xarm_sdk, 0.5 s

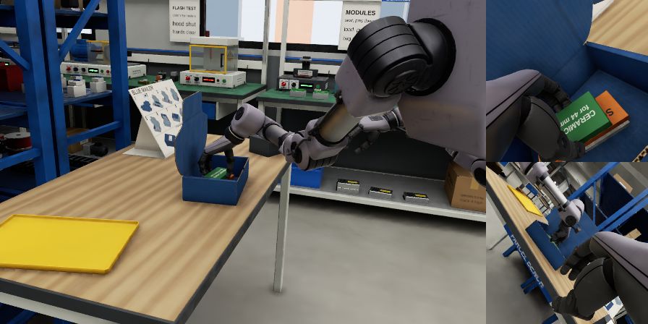R 539 -202 142, 36 38 -85, 21 86 47, 34, tips 15 22 125, 23 71 126, 5 71 125, -13 71 122, -33 72 109. L 694 216 55, 0 0 -100, -77 -64 0, 51, tips 15 -12 125, 23 -78 125, 5 -78 126, -14 -78 122, -33 -72 109. Base. Camera -452 742 498, 84 -45 -30, -46 -89 4
right.set_servo_cartesian([538.9, -201.6, 142.2, 151.1, 13.4, 159.2])
right.set_gripper_position(299)
right.move_thumb(15.0, 22.2, 124.7)
right.move_index(22.6, 70.9, 125.5)
right.move_middle(5.0, 70.9, 125.2)
right.move_ring(-12.9, 71.2, 121.5)
right.move_little(-33.4, 72.4, 109.4)
left.set_servo_cartesian([693.8, 216.1, 55.3, 180.0, 0.1, -50.4])
left.set_gripper_position(447)
left.move_thumb(14.9, -12.3, 124.6)
left.move_index(23.3, -77.8, 125.5)
left.move_middle(5.0, -77.9, 125.6)
left.move_ring(-13.6, -78.2, 122.0)
left.move_little(-33.3, -71.8, 109.2)
base.move(0.0, 0.0, 0.0)

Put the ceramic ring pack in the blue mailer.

right.set_servo_cartesian([539.0, -201.6, 142.3, 151.2, 13.4, 159.2])
right.set_gripper_position(303)
right.move_thumb(15.1, 22.2, 124.7)
right.move_index(22.7, 71.0, 125.6)
right.move_ring(-13.0, 70.7, 121.6)
right.move_little(-33.0, 72.3, 109.3)
left.set_servo_cartesian([694.8, 216.7, 44.2, 180.0, -0.2, -50.2])
left.set_gripper_position(315)
left.move_thumb(16.3, -31.3, 122.4)
left.move_index(22.3, -68.3, 124.3)
left.move_middle(5.0, -71.2, 124.4)
left.move_ring(-13.5, -75.1, 121.1)
left.move_little(-33.6, -71.6, 109.2)
base.move(0.0, 0.1, 0.0)
